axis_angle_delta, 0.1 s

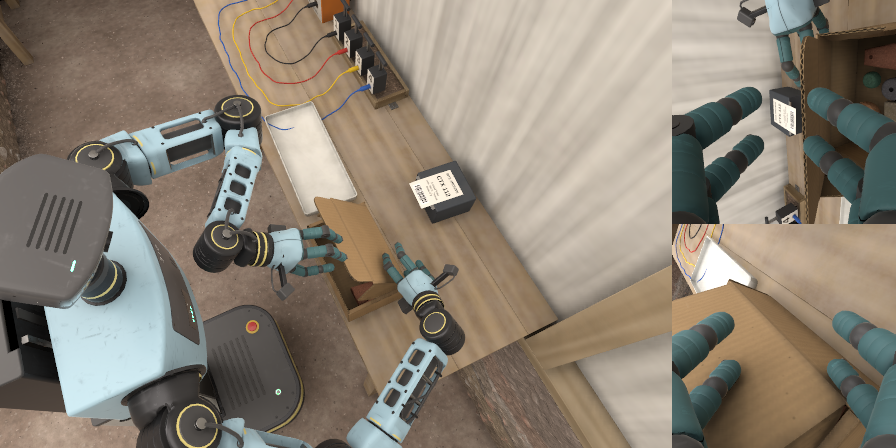R 558 -70 112, 16 83 -53, 48 -53 -70, 61, tips 18 -39 131, 19 38 131, -19 39 131, -19 -39 131. L 396 -42 284, 81 -22 -54, -54 8 -84, 28, tips 19 22 131, 19 -22 131, -19 -22 131, -19 22 131. Base. Camera 283 -329 1101, 16 38 -91, 90 -43 -1

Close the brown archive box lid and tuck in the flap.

right position: 0.0 0.0 0.0; rotation: -0.81 -0.58 0.11 0.1; gripper: 6.2; thumb: 0.0 0.0 0.0; index: 0.0 0.0 0.0; middle: 0.0 0.0 0.0; ring: 0.0 0.1 0.0
left position: -0.8 -1.4 -1.1; rotation: 0.81 -0.54 0.21 3.0; thumb: 0.0 0.1 0.0; index: 0.0 0.0 0.0; middle: 0.0 0.0 0.0; ring: 0.0 0.0 0.0
base: 0.0 0.0 0.0
